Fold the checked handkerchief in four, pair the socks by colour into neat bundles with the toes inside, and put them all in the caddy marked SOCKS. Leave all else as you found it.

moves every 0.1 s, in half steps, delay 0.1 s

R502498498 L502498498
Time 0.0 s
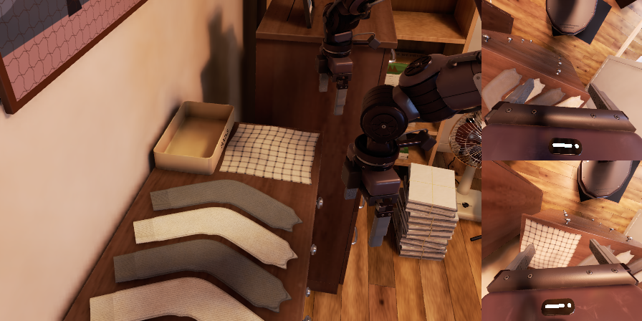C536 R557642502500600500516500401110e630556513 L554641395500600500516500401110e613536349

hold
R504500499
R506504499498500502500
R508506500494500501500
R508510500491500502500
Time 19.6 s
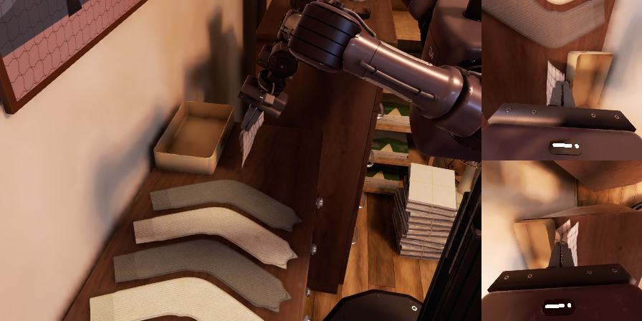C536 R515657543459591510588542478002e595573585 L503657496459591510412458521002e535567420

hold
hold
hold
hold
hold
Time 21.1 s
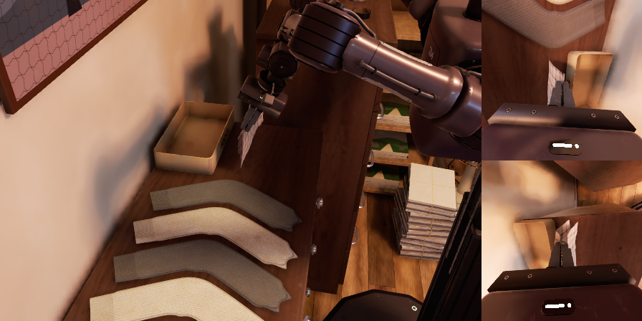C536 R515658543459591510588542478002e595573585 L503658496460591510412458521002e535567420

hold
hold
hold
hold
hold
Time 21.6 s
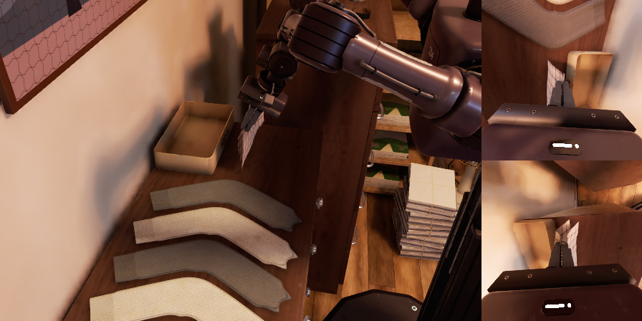C536 R515658543459591510588542478002e595573585 L503658496460591510412458521002e535567420

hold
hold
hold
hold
R511524496501500504500 L511524494501500504500
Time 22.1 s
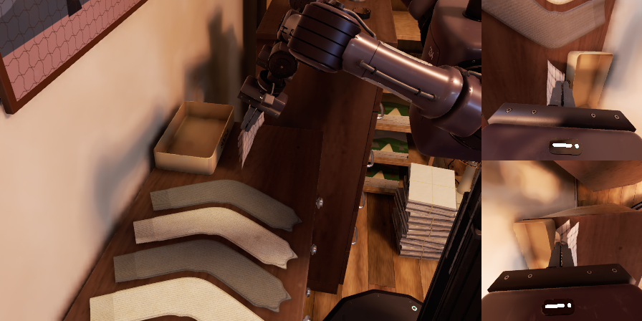C536 R515658543459591510588542478002e595573585 L503658496460591510412458521002e535567420

R522552492502500509500 L522552492502500509500
R535566491502500509500 L535566489502500511500
R548568488502500509500 L546568485502500509500e492528519
R558564486504500509500e512550519 L559564484502500509500
R567558484504500511500e520564523 L565558481502500511500
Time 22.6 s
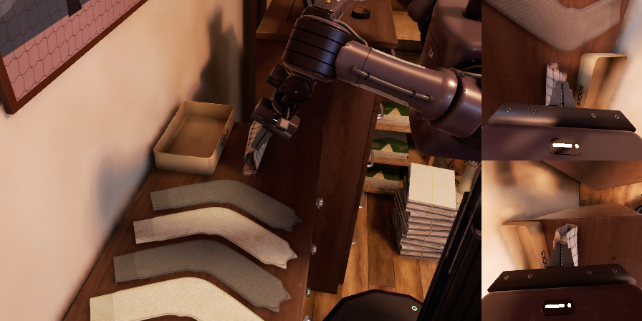C536 R523673541453588511585548479002e596579588 L511673494453588512415452520002e533573423

R571556482502500511500e526560522 L570556480502500511500
R569552482502500511500e529554518 L569552482502500509500
R561542484502500509500e532548515 L561542482502500509500
R550530486502500509514e534542513 L548530484502500509514
R530514492e523524507 L527514489
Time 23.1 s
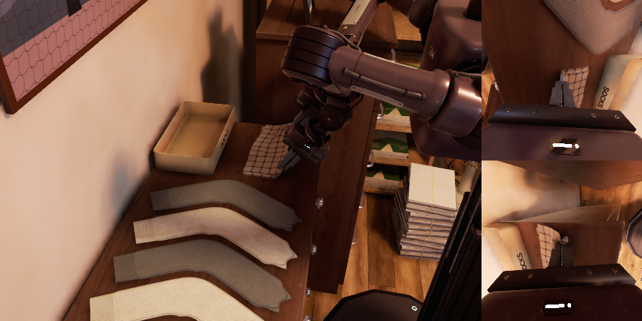C536 R540686537445583513580556480002e603594593 L528686490445583514420444519002e533581433

Re510508502 L509502494
L501498496
hold
hold
hold
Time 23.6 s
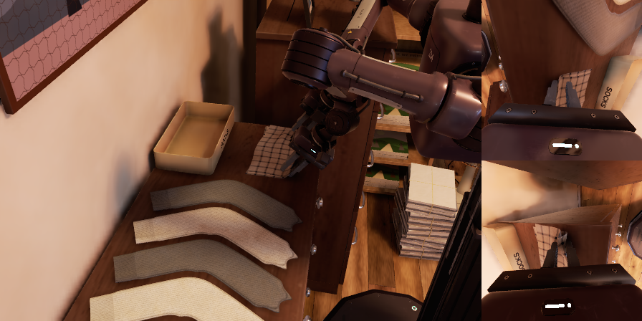C536 R542687537444582513579558480016e606597594 L530688489444582514420443519016e533583436

hold
hold
R501498496502502500500
hold
R501500496500500500500
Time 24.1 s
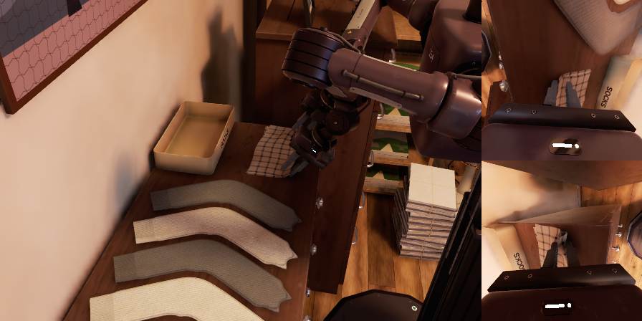C536 R542687537444582514579558480016e605597594 L531687489444582514420443519016e533583436

hold
hold
R507492497 L509490498
R511486494500498500500 L513484495498500500500
R514482493503486495500e523502509 L516478493496504489500
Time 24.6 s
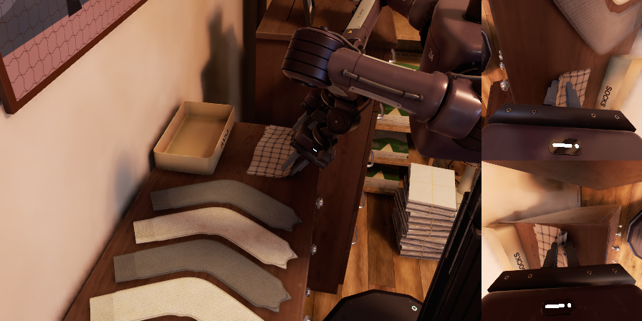C536 R543686537444582513579558480016e606597594 L532686489445582514420443519016e534582436

R514478493506474489500e533504509 L518472494492508478500
R514474493509468488500e535498508 L516464493491508474500
R513470495509466488540e529488506 L513460495491508474540
R511466496507466487540e526482503 L505458495490510471500
R507464497507468487540 L495460493490510471500
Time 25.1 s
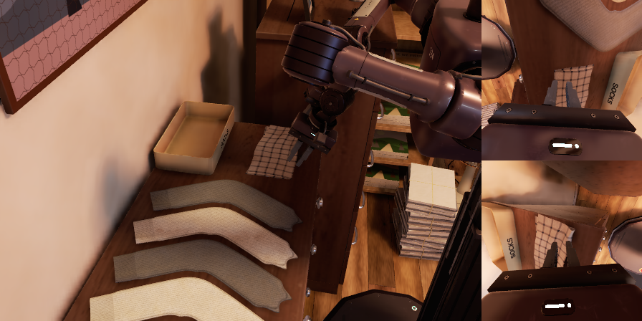C536 R547679536451587504587549508016e615596596 L535677488467594510411465530016e532575423

R499462494508468490540 L482464490491508474500
R492466490509468488540 L471474484490508471500
R483472484509468488540 L464482478490508471500
R478480479507466487500 L462490476491508474500
R477486475507466487500 L463496474494508478500
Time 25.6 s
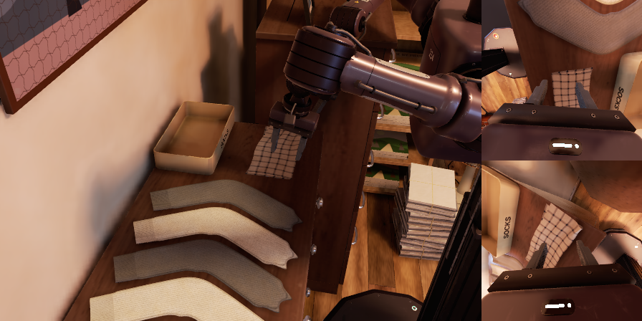C536 R544671533462592496585537539073e610591595 L527670484493600502408493540056e532574413

R475490474509468488500 L464498476495506485500
R475494472509468488500 L465498474
R475496472507468487500 L465500474
R476498470506466489500e445478472 L465500474e502496490
R475498472508466490500 L464500476
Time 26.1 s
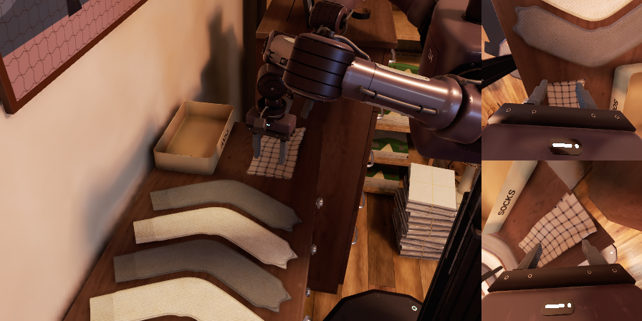C536 R536670526475597493571523566080e595585589 L516670478500600500409500542056e532574409

R475498472509468488500 L462498476
R475500472507468487500 L462500476
R477500473507468487500 L462500476
R479500475509468488500 L466500476
R482500478508466490500 L470500477
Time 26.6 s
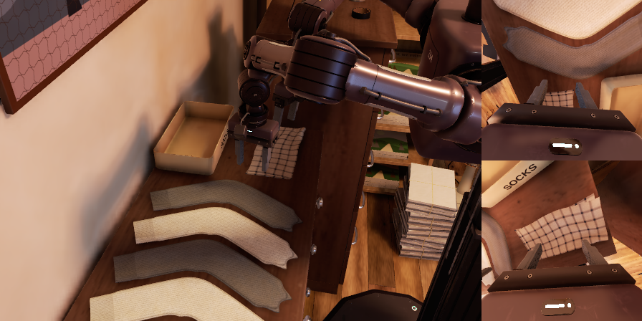C536 R529670519489599495549510586080e581581578 L506670472500600500409500542056e532574406

R484498480506466489500 L474500480
R487498485507468487500e461476453 L479498485
R490500488506470489500e466466450 L482498488
R495498493505482495500
R501498496502494498500
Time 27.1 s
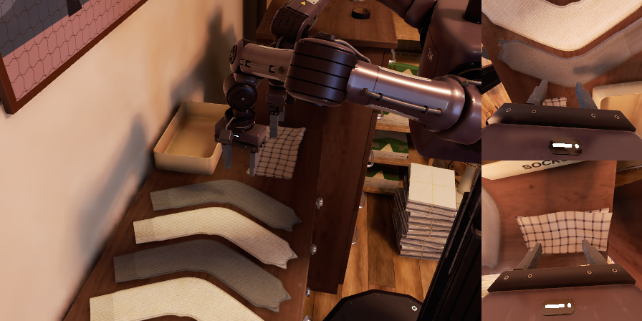C536 R525670515499600499525501597080e572575568 L500671468500600500409500542056e532574405

hold
L502498500
hold
hold
R500500500
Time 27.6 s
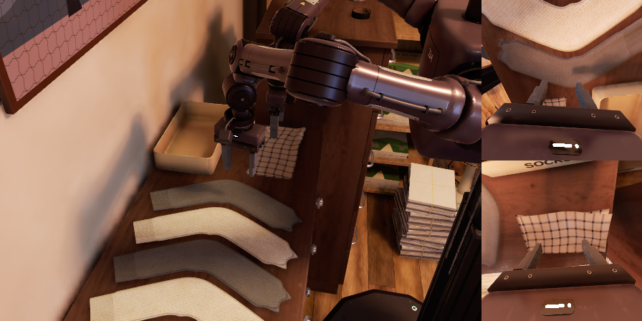C536 R525670515500600499524501597080e572575568 L500670468500600500409500542056e532574405

L502500500
hold
hold
hold
R503518503 L502518498
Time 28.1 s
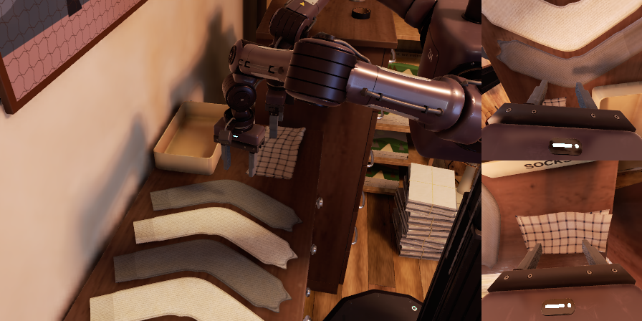C536 R525671516500600499524501597080e572575568 L499671468500600500409500542056e532575406

R505538505500502500500 L500538500
R505552507500504500500 L498552502
R504558509502504500500 L498556502
R505558507 L500558500
R505552503500502500500 L502552500e493528521
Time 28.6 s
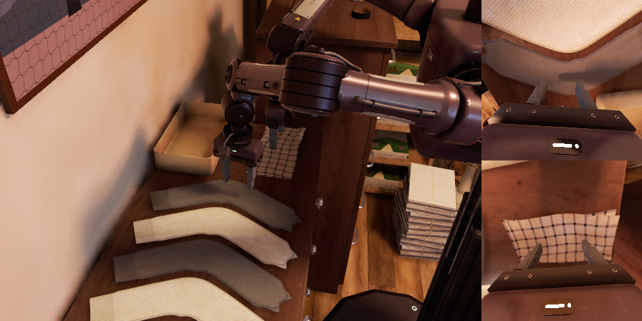C536 R526683518500600500527500596080e570581568 L499683469500600500409500542056e530581408

R504540501 L502538500500500500500
R504526501 L502524498
hold
R502506498 L502506498
hold
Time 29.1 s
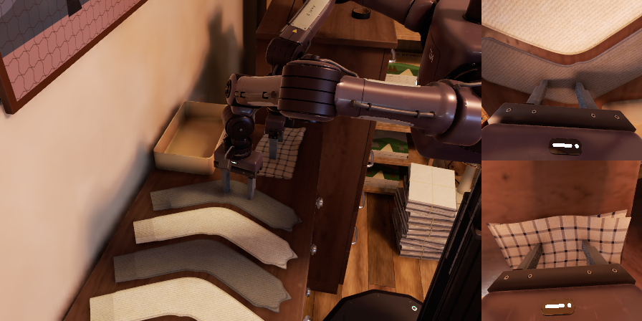C536 R526690518500600500527500596080e569586568 L499690469500600500409500542056e529585410

R502506498500500500490 L502506498500500500490
R502506498500500500490 L502506498500500500490
R502506498500500500490 L502506498500500500490
R502506500500500500490 L502506498500500500490
R502506500500500500490 L502506498500500500490
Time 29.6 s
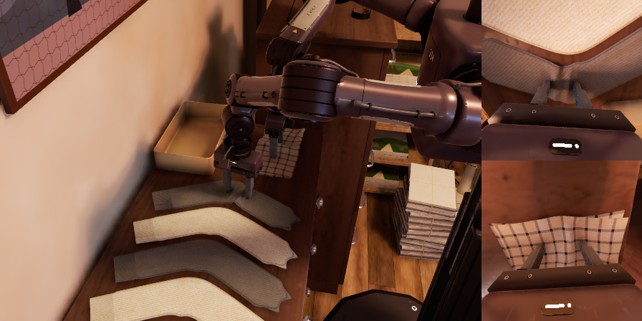C536 R526690518499600500527500596067e569586568 L499690469500600500409500542046e529585410

R504506501500500498490 L502506498500500500490
R504506499500500498490 L502506498500500500490
R502506498500500500490 L502506498500500500490
R502506500500500500490e497496495 L502506498500500500490
R504506501500500500490e497498495 L502506498500500500490
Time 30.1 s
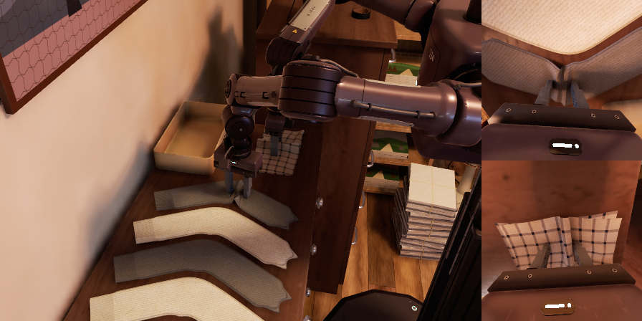C536 R526690518500600500527500596042e569586568 L499690469500600500409500542037e529585410

R504506501500500500490 L502506498500500500490
R504506501500500500490
R504506501500500498490 L502506498500500500490
R504506501500500498490 L502506498500500500490
R504506501502500498490 L503506497498500500490
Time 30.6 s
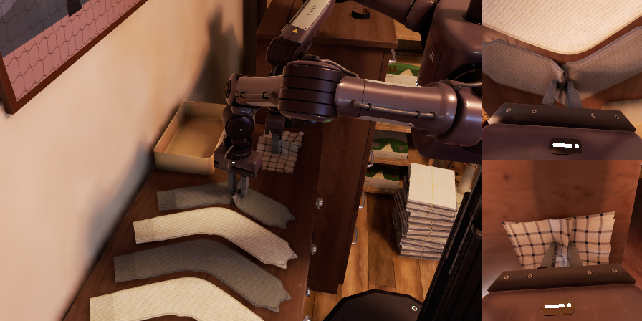C536 R526690517500600499527501596018e569585567 L499690469500600500409500542017e529585410

R503506503502502500491 L503506497498500500491
R503506503500502500494 L502506498500500500495
R503506503500500498495
hold
hold
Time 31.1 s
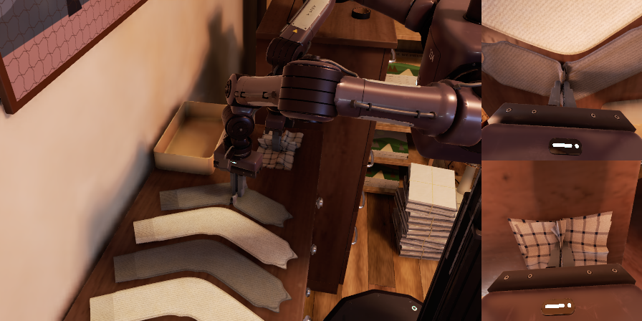C536 R526690518500600500527500596003e569585567 L498690469499600500409499542005e529585410

hold
L502506498500500500490
hold
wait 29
R502492500 L502492498
R502476500 L502476498
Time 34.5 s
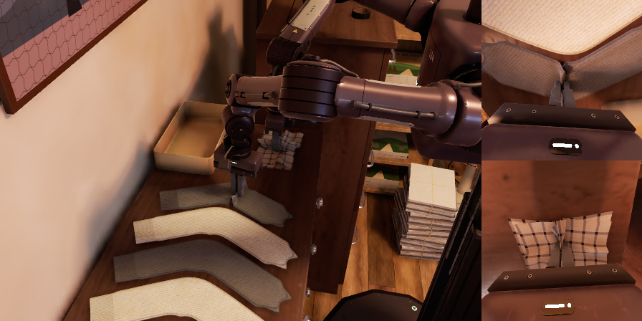C536 R526690518500600500527500596003e569585567 L499690469499600500409499542004e529585410

R502458500e504474501 L502460498e502476500
R504450499 L505452497e504468501
R505452497 L506452499500500500500e504476501
R504460499 L505460497e504486501
R502476498 L500476498
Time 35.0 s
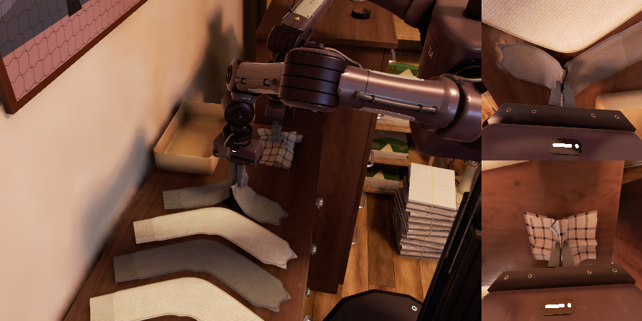C536 R526679518500600500527500596003e571578569 L499679469500600500409500542004e530578408

hold
L502500500
hold
hold
hold
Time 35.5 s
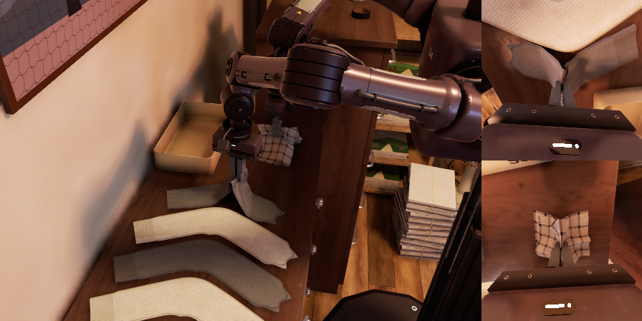C536 R526677518500600500527500596003e571578569 L498677469500600500409500542004e531577408

L504498499
R504498499
L502498498
hold
hold
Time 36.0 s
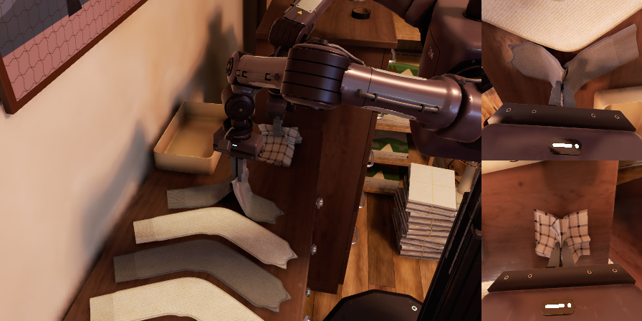C536 R526677518500600500527500596003e571578569 L499677469500600500409500542004e531577408

hold
R502476498495498503500 L502488498507500497500
R502448498491498506500 L502474498514500493500
R500420498488498508500 L504458499521500490500
R497404497486496507500 L504446499525500489500
R480400496484496509500e534468515 L503438497527500487500
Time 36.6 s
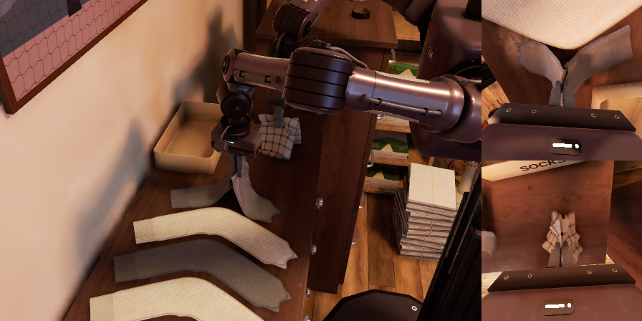C536 R526664518496600493526508596003e579573575 L499671469505599511409500542004e532576398

R457408491484496509500 L500432498527500487500
R427434487484496509500 L500430498527500487500
R407462484484496507500 L500430500527500489500
R397484482484498509500 L498430502520496500500e519488461
R394494481484498509500 L495430505514490511500e520484465
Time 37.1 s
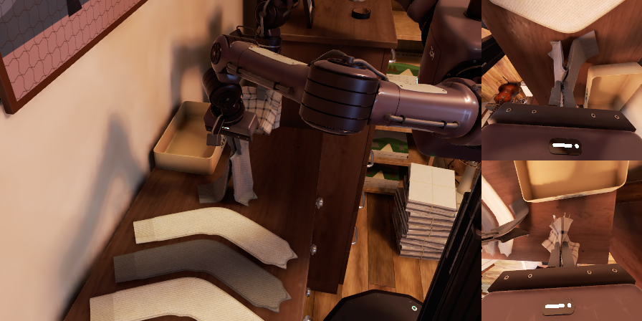C536 R508646515489597477521525595003e577570571 L499652469515592536409499541004e537574384

R395498482483496511500 L491432514510488519500e518484475
R397500482483496511500 L483440523510486522500e511486488
R397500484483496511500 L473454531509484524500
R397500484483496511500 L468468536507484524500
R413502486483498511500 L471484531507486524500
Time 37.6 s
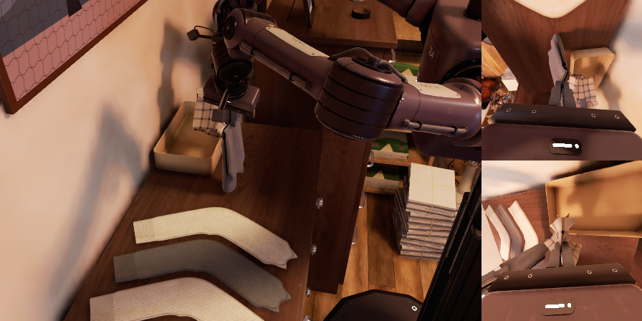C536 R481646510482591463515539591003e566574560 L494637473495589544407480530004e540571380

R435500488484498509500 L477492524507486524500
R468500495491498506500 L489496514505490515500
R494498499
L506498501502500502500
hold
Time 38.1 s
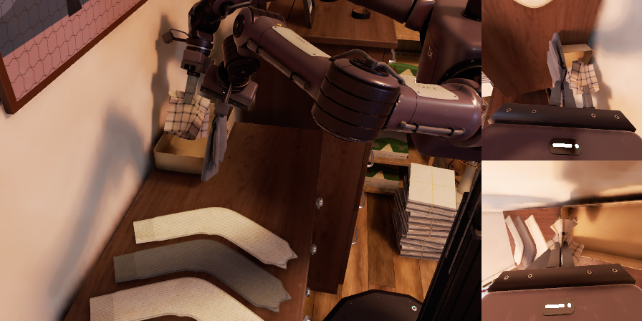C536 R466646508478586454511549586003e560579550 L488635479477585547409465519004e540572379

hold
hold
hold
R504500501
R506500501 L502498500
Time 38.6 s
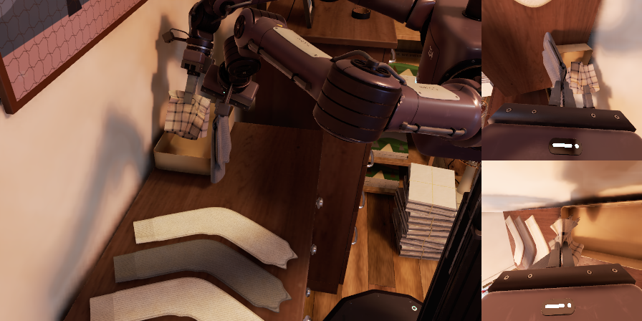C536 R466646508478586454511549586003e560579550 L488635479477585547409464519004e540572379

hold
hold
hold
hold
hold
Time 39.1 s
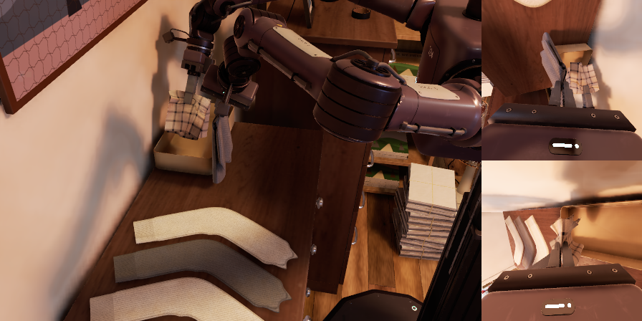C536 R466646508478586454511549586003e560579550 L488635479477585547409464519004e540572379

L504498501
hold
hold
hold
hold
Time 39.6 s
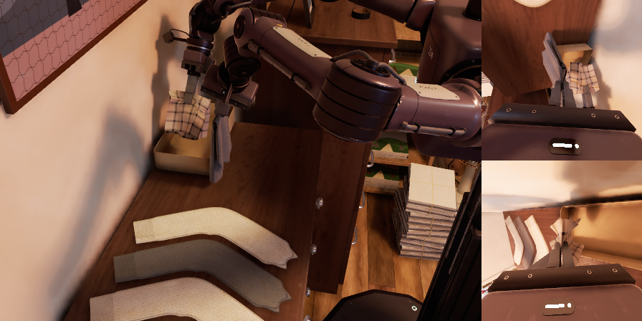C536 R466646508478586454511549586003e560579550 L488635479477585547409464519004e540572379

hold
hold
hold
hold
hold
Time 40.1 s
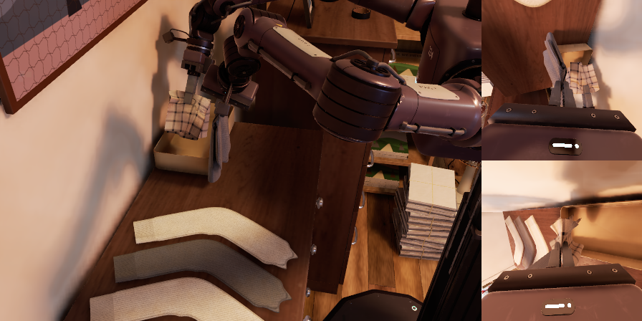C536 R466646508478586454511549586003e560579550 L488635479477585547409464519004e540572379

hold
hold
hold
hold
hold
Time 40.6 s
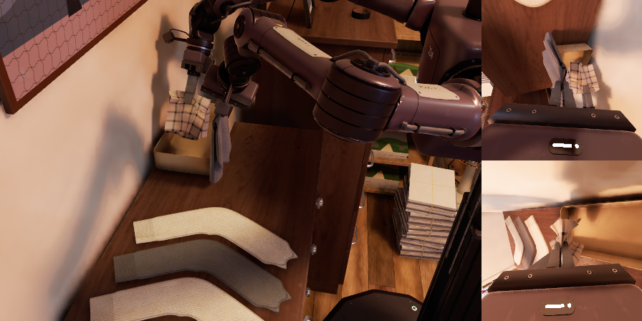C536 R466646508478586454511549586003e560579550 L488635479477585547409464519004e540572379

hold
R503516495 L511522498495502503500
R501534486498500502500 L519546498492506509500
R498546479496500501500 L529560496492506510500
R497546475496500501500 L539564492492506509500e497514497
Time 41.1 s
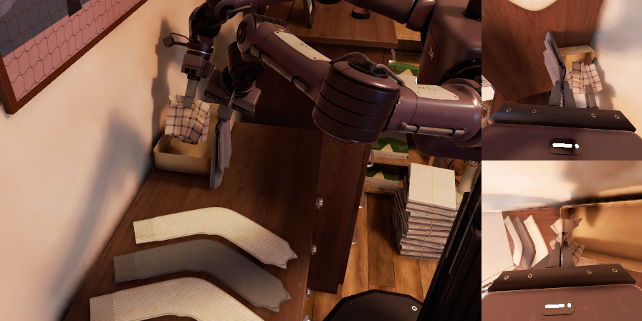C536 R465651506478585453511550586003e558583550 L491642478475586545411462523004e539574379

R497544467 L550562488492508509500
R498540463498500502500 L558556488492508510500
R497540465496500501500 L562552489492506509500
R497542475496500501500 L560552488492506509500
R502546498 L560554488492508509500e495512505
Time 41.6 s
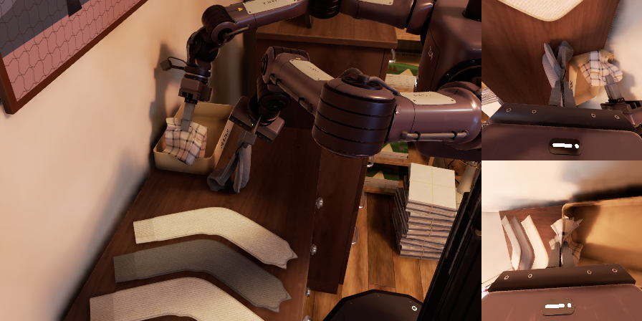C536 R463662498477584450510553584003e556590546 L503657476471587540415457531004e539577377

R506546520498500502500 L560554488492508509500
R509542535496500501500 L559552490492506509500
R510538541496500501500 L561552491490506508500
R511536543498500502500 L561552491490508510500
R512538541498500502500 L562554489492508510500
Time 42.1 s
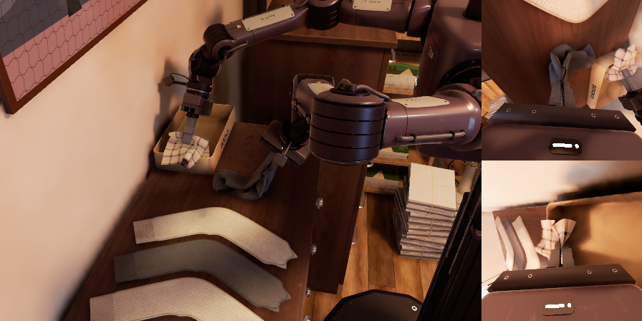C536 R464676504477582448510555583003e557598549 L521673472466587535422453541004e536583381

R512536541496500501500 L562552487492508509500e484520527
R512532541 L562548487492508509500
R510524539498500502500 L555536489492506509500
R511518533498500502513 L545526491492506509516
R508508518 L526512495
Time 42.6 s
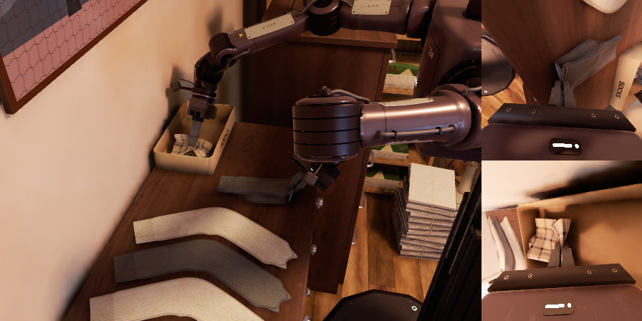C536 R466685515476580445509558581003e559603553 L536686469461587531429450550004e532589390

L511504498498502502500
L502500498
hold
R504498499
hold
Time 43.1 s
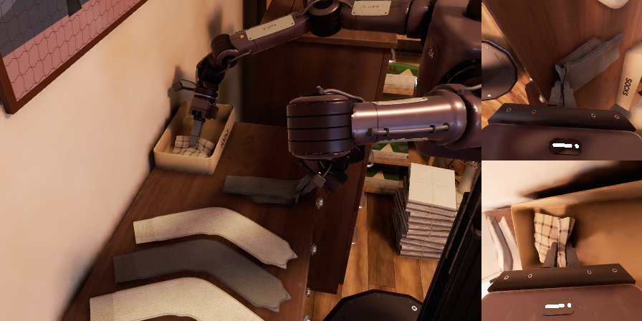C536 R466686516476580445509558581016e559604553 L538687468460587530430450551008e531589391

hold
hold
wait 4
R504496499
hold
hold
